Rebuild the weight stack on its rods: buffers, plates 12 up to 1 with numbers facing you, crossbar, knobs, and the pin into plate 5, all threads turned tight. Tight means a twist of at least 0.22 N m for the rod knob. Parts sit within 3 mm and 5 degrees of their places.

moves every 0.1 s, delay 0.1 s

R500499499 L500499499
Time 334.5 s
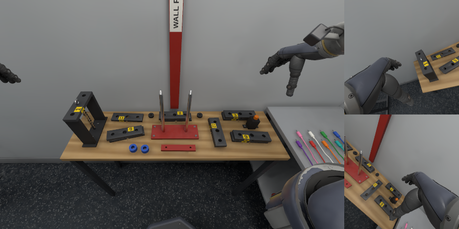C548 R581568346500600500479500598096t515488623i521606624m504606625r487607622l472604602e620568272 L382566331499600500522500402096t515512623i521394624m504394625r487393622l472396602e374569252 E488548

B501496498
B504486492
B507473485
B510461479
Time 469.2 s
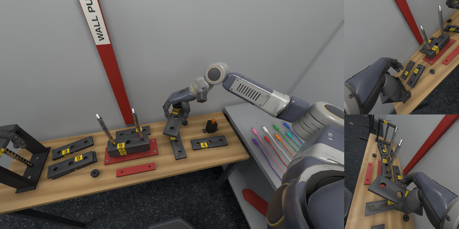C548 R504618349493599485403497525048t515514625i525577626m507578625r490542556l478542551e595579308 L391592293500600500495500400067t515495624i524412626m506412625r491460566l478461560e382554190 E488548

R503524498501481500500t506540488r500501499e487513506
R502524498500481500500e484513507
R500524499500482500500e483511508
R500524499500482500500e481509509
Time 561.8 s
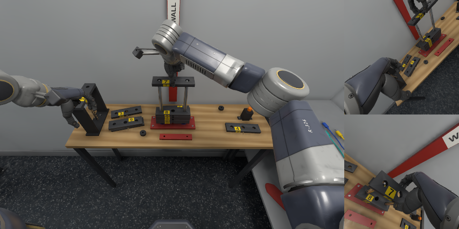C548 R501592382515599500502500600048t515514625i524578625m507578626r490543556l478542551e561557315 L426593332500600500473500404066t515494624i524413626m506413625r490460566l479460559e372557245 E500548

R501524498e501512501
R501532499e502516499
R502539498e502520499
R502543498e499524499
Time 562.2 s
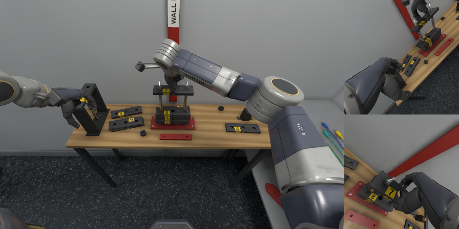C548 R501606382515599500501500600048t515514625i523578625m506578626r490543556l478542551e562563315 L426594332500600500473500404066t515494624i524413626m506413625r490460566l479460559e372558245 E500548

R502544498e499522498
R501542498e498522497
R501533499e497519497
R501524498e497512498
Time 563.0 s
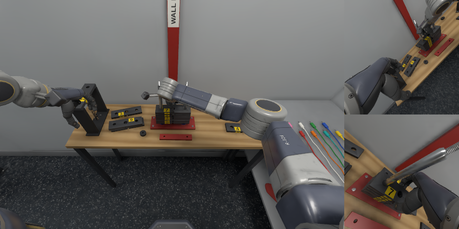C548 R501635382515599500501500600048t516514625i523578625m506578626r490543556l478542551e561577314 L426593332500600500473500404066t515494624i524413626m506413625r490460566l479460559e372557245 E500548

hold
hold
R501499499t501531493i499486498m500483495 Lt500501500i500499500m500499500
Rt500511499i500495500m500494499
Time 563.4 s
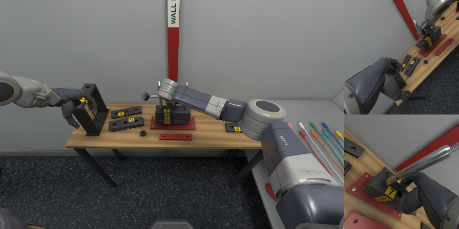C548 R501636382515599500501500600048t516514625i523578625m506578626r490543556l478542551e561578313 L426593332500600500473500404066t515494624i524413626m506412625r490460566l479460559e372558245 E500548

R502498498t500499500i500501500m500501500
Rt500498500i500502500m500502500
Rt500497500i500503500m500503500
Rt500497500i500504500m500503500
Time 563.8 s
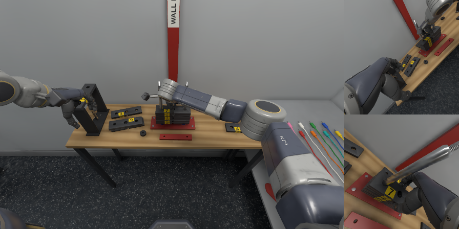C548 R501635382515599500501500600054t516511625i524580626m506580626r490543556l478542551e561578314 L426593333500600500473500404067t515494624i524412626m506412625r490460566l479460559e372558245 E500548

Rt500493499i500507499m500507499r500498503l501498502
Rt500496499i500504499m500505499r500499503l501498505
Rt499499500i500501500m500502499r500498507l500499504
Rr500500504l500499503
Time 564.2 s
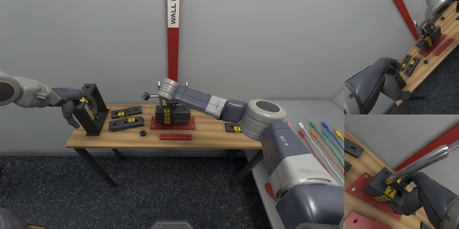C548 R501635382515599500501500600065t515506624i524586625m506586625r490541560l478540555e561578314 L426593333500600500473500404067t515494624i524412626m506412625r490460566l479460559e372558246 E500548

R500498499r500500503l500500502 L501500500
R499489499t500501500r500500502 L502506504500498501500
R498479497r500500502l501500502 L504513510500496503500
R498467489500499501500r500500502e505484503 L506523519501494504500
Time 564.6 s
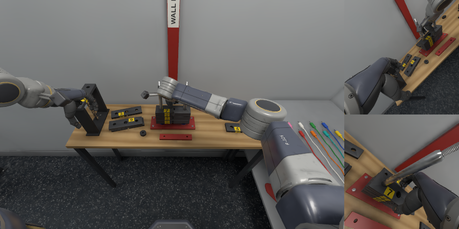C548 R500631382515599500501500600063t515508624i524585625m506586625r490541564l478539557e561576314 L426597335498600500476499403067t515494624i524412626m506412625r490460566l479460559e372558249 E500548

R500458481500498501500l500500502e512480502 L507531525501492505500
R502456474500497501500r500499501e517480500 L509535528501491505500
R505457469500497502500r500499501l500500501 L509536529501491506500
R516463467499497502500 L508537530502490506500
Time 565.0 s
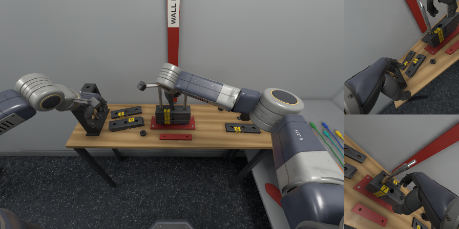C548 R500615373513599501498499600063t515508624i524585625m506586625r490541566l478539559e566569315 L428610346492600500487499401067t515494624i524412626m506412625r490460566l479460559e374559260 E500548

R528471467499496502500 L508538530502490506500
R538481469499496502500e545497484 L509538530501491506500
R544489471499497502500e547501479 L509537530501491506500
R547493472499497502500e547502474 L508537530502490506500
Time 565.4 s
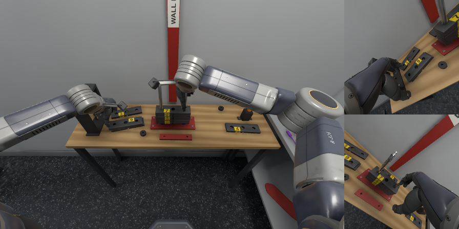C548 R515603358509600501492500600063t515508624i524585625m506586625r490540566l478539560e587566307 L432629361482598500503500400067t515494624i524412626m506412625r490460566l479460559e384568281 E500548

R547494473499497502500 L508538530502490506500
R547493473499497501500 L507536528501491506500e531519532
R547494472499497501500 L506533526501491505500e532516529
R547494473499497502500 L505525520502493504500
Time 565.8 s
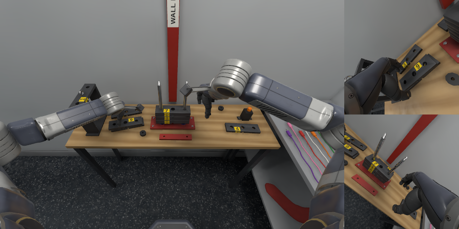C548 R533601348507600501488500599063t515508624i524585625m506586625r490540566l478539560e602568296 L434643373475597498515502401067t515494624i524412626m506412625r490460566l479460559e393575292 E500548

R547494473499497502500 L504517512501496503500
R546493473499497502500e530510448 L501508505
R545493473499497501500e525510446 L500502501
R545493473500496501500e519512443
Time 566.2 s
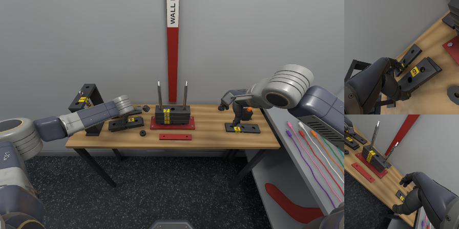C548 R554598336504600501483500599063t515508624i524585625m506586625r490540566l478539560e618572274 L435650378472596497521504402067t515494624i524412626m506412625r490460566l479460559e401579298 E500548

R545493473500497502500
R546494473499497502500
R546494474499497501500
R545494474499497501500
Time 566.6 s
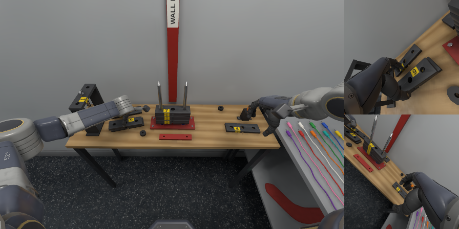C548 R576595323501600501478500598063t515508624i524585625m506586625r490540566l478539560e624581243 L435650378472596498521504402067t515494624i524412626m506412625r490460566l479460559e401579299 E500548

R541494476499497501500e496508461
R531495481499498501500e497504472
R521497487e497503484
R510498494500499500500e499500493
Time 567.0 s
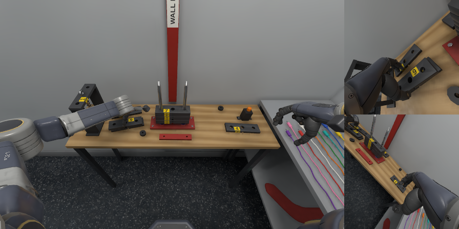C548 R590593315499600500475500597063t515508624i524585625m506586625r490540566l478539560e622584231 L435649379472596498521504402067t515494624i524412626m506412625r490460566l479460559e401579299 E500548

R502499498e500499499
Re500500502
hold
hold
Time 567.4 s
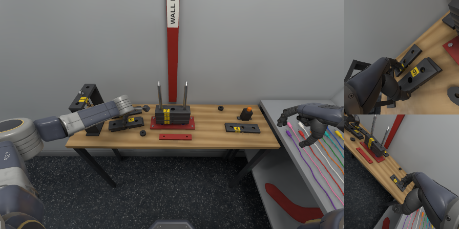C548 R591593314499600500474500597063t515508624i524585625m506586625r490540566l478539560e622584228 L435650378472596498521504402067t515494624i524412626m506412625r490460566l479460559e401579299 E500548

L499505499
L499511500
L500514500
L500514499
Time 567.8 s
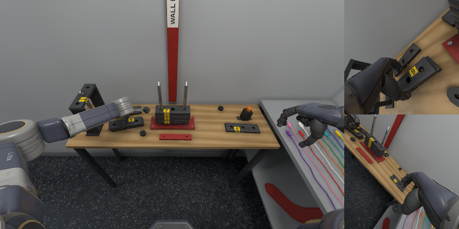C548 R591593314499600500474500597063t515508624i524585625m506586625r490540566l478539560e622584229 L435654379472596498520504402067t515494624i524412626m506412625r490460566l479460559e402582299 E500548

L499513499
L500511499
L500506499
hold
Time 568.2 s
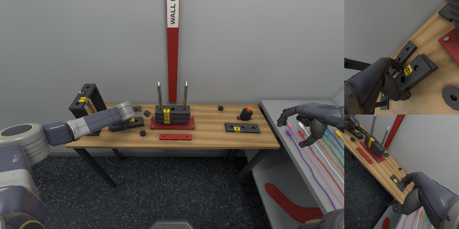C548 R591593314499600500474500597063t515508624i524585625m506586625r490540566l478539560e622584229 L435659379472596498520504402067t515494624i524412626m506412625r490460566l479460559e403584299 E500548

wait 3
Lt500491500i500507500m500508500
Lt500487500i500511500m500512500
Lt500488500i500511500m500512500
Lt500499500i500507500
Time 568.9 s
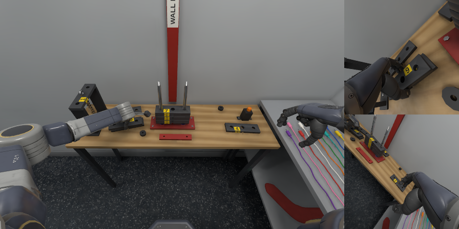C548 R591593314499600500474500597063t515508624i524585625m506586625r490540566l478539560e622584229 L435659379472596498520504402051t515487624i524420626m506420625r490460566l479460559e403584299 E500548

Lt501487498i499505499m500505498r500500498l500500499
Lt502472494i499511498m500512496r500500497l500500497
Lt503461489i498517497m499517495r500500497
Lr500500497l501500498
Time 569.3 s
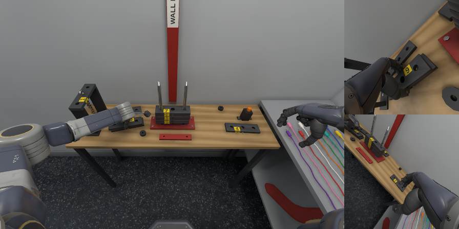C548 R591593314499600500474500597063t515508624i524585625m506586625r490540566l478539560e622584228 L435659379472596498520504402049t515485624i524421625m506421625r490460563l479460557e403584299 E500548

L500495499t503461488i498520496m499520494r500500497l501499498
L500489499r500500497l501499498e498492502
L505484497501502500500i499521496r500500497l500500498e496489501
L512479491501505500500r500500497l500500498
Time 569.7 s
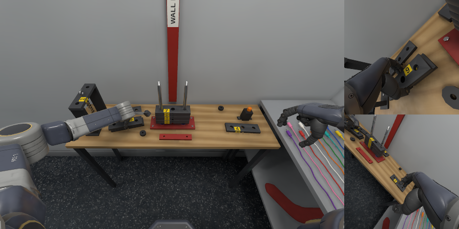C548 R591593314499600500474500597063t515508624i524585625m506586625r490540566l478539560e622584228 L436656378472596498519504402048t516485624i523421625m506421625r490460560l479460554e402582298 E500548

L524478483500508500500
L534484477500510500500t502461488r500499498l500499498
L541490472500513500500e502499502
L544493469500515500500e504498504
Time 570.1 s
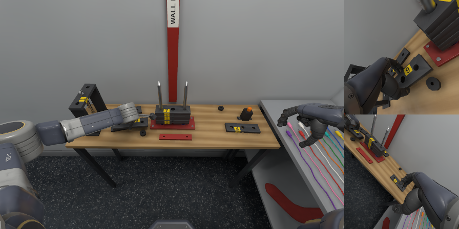C548 R591593314499600500474500597063t515508624i524585625m506586625r490540566l478539560e622584228 L450651369472596503504504400048t516485624i524421626m506421625r490459557l478459552e401581298 E500548

L545492469500515500500i498520496r499499499l500499499e507498506
L546492468500515500500e510499508
L546493468500515500500e512500509
L545492468500514500500t501461488r500498499e516500511
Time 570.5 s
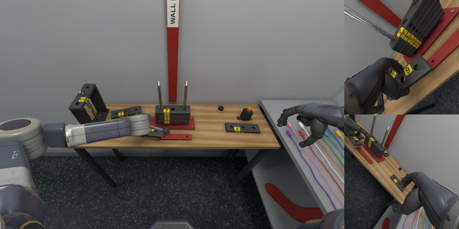C548 R591593314499600500474500597063t515508624i524585625m506586625r490540566l478539560e622584228 L470649355473596510480504402048t516485624i524421625m506421625r490459557l478458551e405581301 E500548

L545492468500514500500e518502511
L545493468500515500500e520501512
L545493470499516499500e522500512
L546493471499516500500e526500513
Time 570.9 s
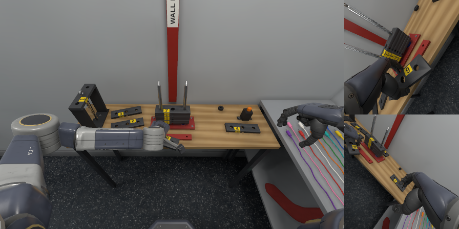C548 R591593314499600500474500597063t515508624i524585625m506586625r490540566l478539560e622584228 L488647343476596515461504408048t515485624i524421625m506421625r490457556l478458551e411581305 E500548

L548494475500516500500e529501513
L549495481500517499500e531499512
L548496490500518499500e530496511
L547498499500519499500e529495509
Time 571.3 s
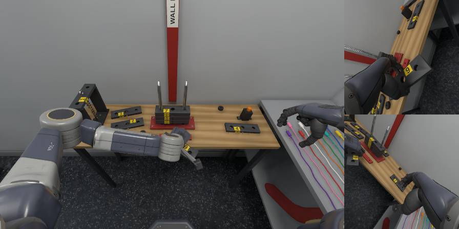C548 R591593314499600500474500597063t515508624i524585625m506586625r490540566l478539560e621584228 L509646334480596520439504421048t515485624i524421625m506421625r490457556l478458551e424582310 E500548

L544500510500519499500e527495507
L542502520501519499500e526491507
L538504528500519499500e526491506
L535505535500518499500e526493504
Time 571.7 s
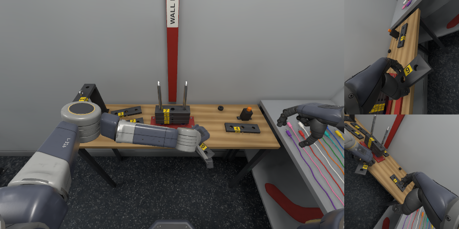C548 R591593314499600500474500597063t515508624i524585625m506586625r490540566l478539560e621584228 L531649342487596525416502445048t515485624i524421625m506421625r490457556l478458551e440578314 E500548

L531504541500516498500e529493503
L527504542500515498500e531495501
R499499498 L523504541501513498500e531503498
L519505537502511498500e531513494
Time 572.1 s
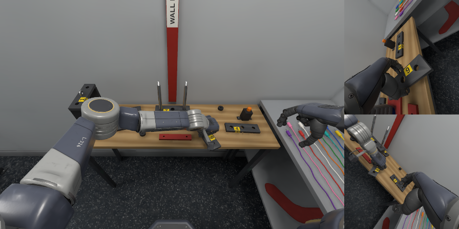C548 R591593314499600500474500597063t515508624i524585625m506586625r490540566l478539560e621584228 L545653359493596526406502466048t515485624i524421625m506421625r490457556l478458551e453578314 E500548

L515507529501509498500e530519491
L508511517501505499500e523518490
L502513507501502499500e514516492
L499509503e508510495
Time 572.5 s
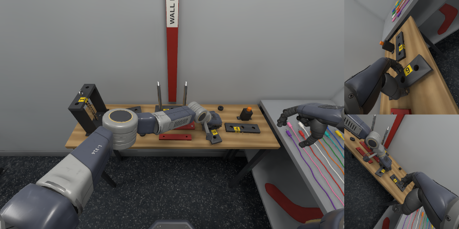C548 R591593314499600500474500597063t515508624i524585625m506586625r490540566l478539560e621584228 L550659368496596527403503475048t515485624i524421625m506421625r490457556l478458551e462584311 E500548

L498503501e505505498
L498499499e503501500
Le501500500
hold
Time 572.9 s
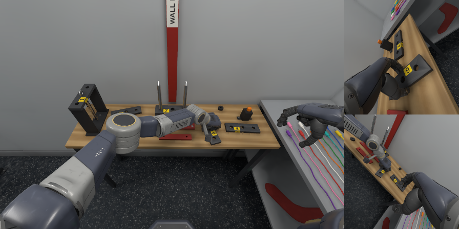C548 R591593314499600500474500597063t515508624i524585625m506586625r490540566l478539560e621584228 L550662369497596528403504475048t515485624i524421625m506421625r490457556l478458551e464587310 E500548

hold
L498499499t500474494i499513498m500513497
Lt500494500i500503500m500503500
Lt500501500i500499500m500499500
Lt500502500i500498500m500498500
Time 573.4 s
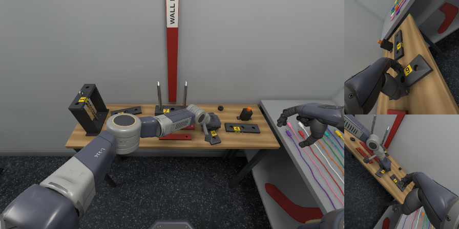C548 R591593314499600500474500597063t515508624i524585625m506586625r490540566l478539560e621584229 L550662369497596528403504475050t514486625i524420626m506420626r490457556l478458551e464587310 E500548

Lt500503500i500497500m500497500
Lt500506500i500495500m500495500r500501501l500500501
Lt500507500i500493500m500493500r500502504l501502503
Lt500504500i500497500m500497500r500501503l501503504
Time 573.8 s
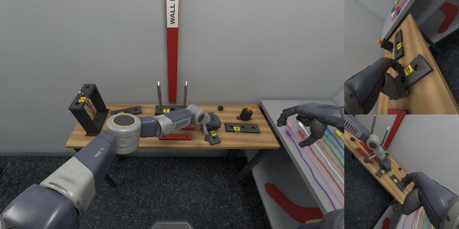C548 R591593314499600500474500597063t515508624i524585625m506586625r490540566l478539560e621584229 L550662369497596528403504475058t515490625i524417626m506416626r490457556l478458551e464587310 E500548

L499497498t500501500m500501500r500501506l500501503
L499488498t501499500i500502500r500501505l500501502
L494478497500499500500r500500504l500500502
L481473493499496499500t500499500r500500502e471477513
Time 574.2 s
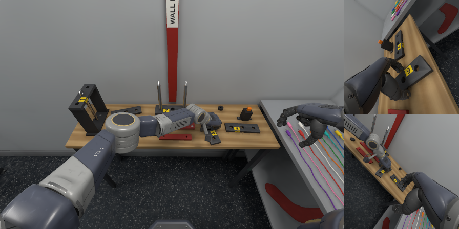C548 R591593314499600500474500597063t515508624i524585625m506586625r490540566l478539560e621584229 L550660369497596528403504475064t515493624i524414626m506414626r490459563l478460555e463586310 E500548

L468474488499494499500r500500502l500500502
L459477484498492499500
L455479481497491499500l500500502
L454480481497490499500l501500502e452481499
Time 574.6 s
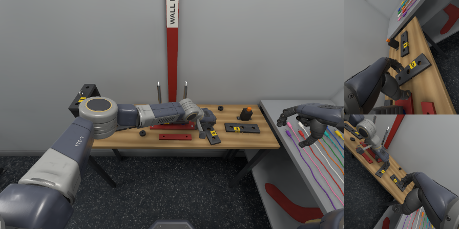C548 R591593314499600500474500597063t515508624i524585625m506586625r490540566l478539560e621584228 L538649365496596526406505466063t515493624i524415626m506415626r490459565l478461558e446575316 E500548

L455480482497490498500e454484495
L454480482497490498500e455488491
L454480482498490499500e455489487
L454480482498491499500e457489484
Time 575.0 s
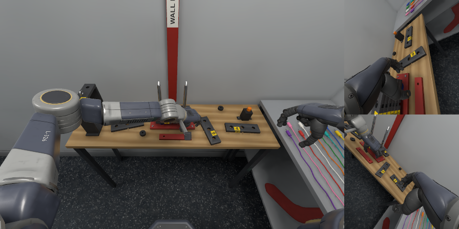C548 R591593314499600500474500597063t515508624i524585625m506586625r490540566l478539560e621584228 L517640357495597522412506452063t515493624i524415626m506415626r490459566l479461559e424568313 E500548

L454479482497491499500e458486481
L454480482497490499500e460487478
L455480482497490498500e460488474
L455480483497491498500e463485471
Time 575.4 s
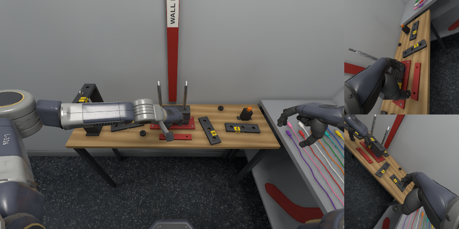C548 R591593314499600500474500597063t515508624i524585625m506586625r490540566l478539560e622584229 L495631348494598517422506438063t515493624i524415626m506415626r490459566l479461559e401561302 E500548

L454479483497491499500e465483468
L454480482498490499500e467482464
L454480482498490499500e469482460
L455479483497491499500e472482457
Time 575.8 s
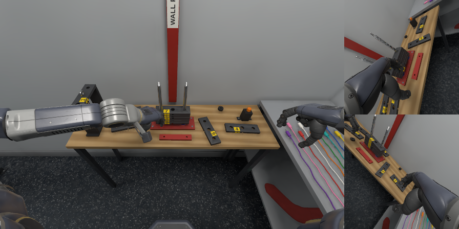C548 R591593314499600500474500597063t515508624i524585625m506586625r490540566l478539560e622584229 L475622340495599513432506427063t515493624i524415626m506415626r490459566l479461559e385554285 E500548

L455479483497491498500e476480453
L455480482498491498500e480479449
L455480482498491499500
L455480483497491499500
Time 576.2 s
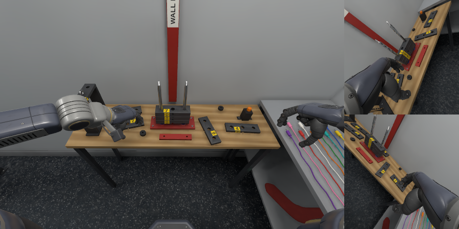C548 R591593315499600500474500597063t515508624i524585625m506586625r490540566l478539560e622584229 L455613333496599509443505418063t515493624i524415626m506415626r490459566l479461559e376545262 E500548

L455481483497491498500
L454481483498490498500e493508444
L454480482498490499500e497512447
L455480482497491499500e502506452
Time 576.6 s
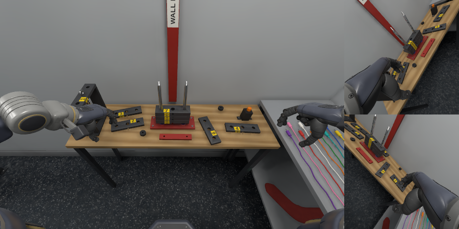C548 R591593315499600500474500597063t515508624i524585625m506586625r490540566l478539560e622584229 L434604325497600505456504410062t515493624i524415626m506415626r490459566l479461559e373547237 E500548

L455481483497491498500e506502456
L457481484498491498500e508502461
L461483485498492499500e508501469
L470487488498494499500e506502480
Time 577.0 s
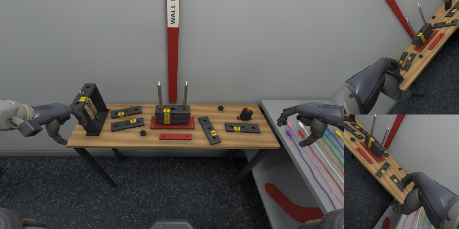C548 R592593315499600500474500597063t515508624i524585625m506586625r490540566l478539560e622584229 L415596318499600502469501405062t515493624i524415626m506415626r490459566l479461559e376548220 E500548

L481492492499496500500e503505489
L491496496e501504496
Le500501500
hold
